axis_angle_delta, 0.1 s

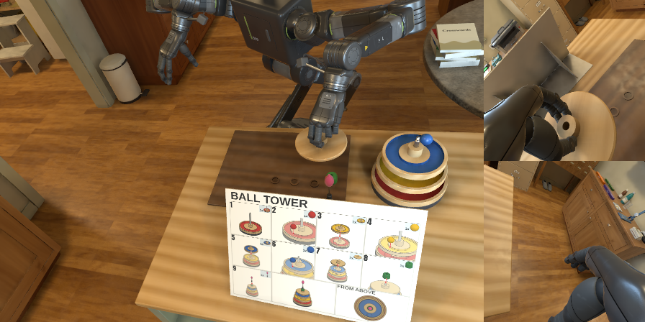R 502 37 261, 0 0 -100, 100 0 0, 96, tips 15 -12 123, 21 106 124, 4 106 125, -13 107 122, -28 104 102. L 405 556 188, 1 0 -100, -95 -30 -1, 26, tips 15 -26 124, 23 -68 125, 5 -67 125, -10 -42 56, -22 -42 51. Base. Camera 933 1018 885, -34 -60 -73, -74 65 -19

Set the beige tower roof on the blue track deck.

right position: 0.0 0.0 0.0; rotation: -0.66 -0.75 0.10 0.1
left position: -3.8 4.0 2.0; rotation: 0.01 0.04 1.00 7.0; gripper: 1.1; thumb: 0.2 -2.5 -0.9; index: -0.2 1.4 -0.4; middle: 0.0 1.2 -0.4; ring: 0.0 0.0 0.0; little: 0.0 0.0 0.0
base: 0.0 0.0 0.0
